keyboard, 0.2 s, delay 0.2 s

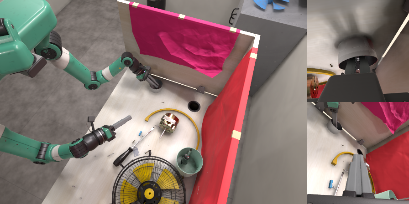R -117 799 379, 72 24 65, 59 -71 -39, 0. L 13 937 663, 63 77 -14, 35 -11 93, 6. Base. Camera 1714, 0 86 50, 100 0 0

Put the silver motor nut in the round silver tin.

L> z10
